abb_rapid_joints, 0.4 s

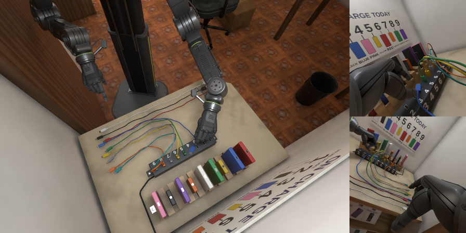R joints 7 10 -51 113 -8 -60 35, 407 81 142, 18 24 -96, 88 39 26, 60, tips 13 -11 103, 13 88 104, 5 36 63, -9 33 56, -18 33 50. L joints 3 26 23 69 86 -40 -58, 526 457 89, 49 -25 -83, -87 -8 -49, 14, tips 13 -20 105, 13 -58 106, 5 -36 62, -8 -34 55, -18 -33 50. Torso joints 936. Base. Camera 763 405 759, -42 -6 -90, -16 99 1
T_ROB_R: MoveAbsJ [7.1,9.7,-51.1,112.9,-8.5,-60.5,35.1], vmax, fine, tool0;
T_ROB_R: g_MoveTo 60.1;
T_ROB_R: Set_thumb [12.7,-10.6,103.2];
T_ROB_R: Set_index [12.7,87.6,104.3];
T_ROB_R: Set_middle [5.0,36.5,62.6];
T_ROB_R: Set_ring [-8.6,33.5,55.8];
T_ROB_R: Set_little [-18.0,32.9,49.8];
T_ROB_L: MoveAbsJ [2.9,26.0,23.1,69.3,86.5,-40.4,-57.7], vmax, fine, tool0;
T_ROB_L: g_MoveTo 14.4;
T_ROB_L: Set_thumb [12.6,-20.2,104.8];
T_ROB_L: Set_index [12.9,-58.1,105.8];
T_ROB_L: Set_middle [5.3,-36.3,62.2];
T_ROB_L: Set_ring [-8.2,-33.8,55.2];
T_ROB_L: Set_little [-17.5,-32.6,50.1];
Set_torso [935.8];
Set_base [0.0,0.0,0.0];

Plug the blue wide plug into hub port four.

T_ROB_R: g_MoveTo 60.3;
T_ROB_R: Set_thumb [12.5,-10.3,103.3];
T_ROB_R: Set_index [12.6,89.1,104.2];
T_ROB_R: Set_middle [5.5,36.8,62.9];
T_ROB_R: Set_ring [-8.7,33.5,55.9];
T_ROB_R: Set_little [-17.7,33.0,49.8];
T_ROB_L: MoveAbsJ [3.4,25.8,24.2,67.8,92.9,-47.5,-81.8], vmax, fine, tool0;
T_ROB_L: g_MoveTo 14.5;
T_ROB_L: Set_thumb [12.7,-20.0,104.9];
T_ROB_L: Set_index [12.8,-58.3,105.8];
T_ROB_L: Set_middle [5.3,-36.0,62.1];
T_ROB_L: Set_ring [-8.3,-33.8,55.3];
T_ROB_L: Set_little [-17.3,-32.6,50.2];
Set_base [0.0,-0.1,0.0];
